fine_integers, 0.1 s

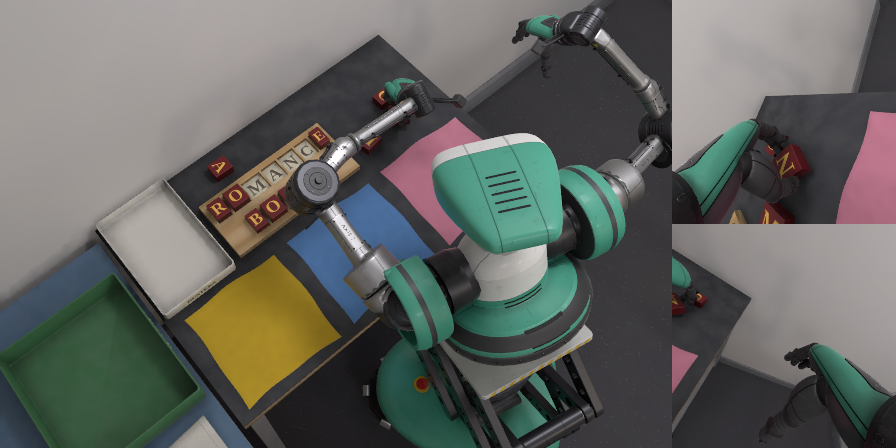R 496 -348 179, 0 0 -100, 100 0 0, 96, tips 15 -12 123, 21 106 124, 4 106 125, -13 107 122, -28 104 102. L 585 -56 47, 8 17 -98, -91 42 0, 39, tips 15 -20 124, 23 -74 126, 6 -74 125, -10 -41 57, -22 -41 51. Base. Camera -265 517 1520, 40 -18 -90, -47 -88 -4
49557,-34849,17933,-22206,-22210,9,9600,1493,-1202,12307,2112,10564,12424,394,10632,12533,-1255,10667,12163,-2816,10435,10223,58495,-5610,4741,-16062,25111,1548,3903,1527,-2024,12448,2337,-7438,12564,626,-7417,12494,-996,-4095,5651,-2172,-4142,5102,0,0,0

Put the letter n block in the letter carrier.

49534,-34822,17954,-22210,-22212,11,9600,1492,-1200,12307,2112,10562,12425,393,10631,12533,-1256,10666,12164,-2816,10434,10224,58677,-3934,7954,-15452,25515,1452,2451,1629,-3729,12122,2256,-6582,12434,647,-6578,12295,-1000,-4286,5570,-2136,-4150,5071,4,-4,0
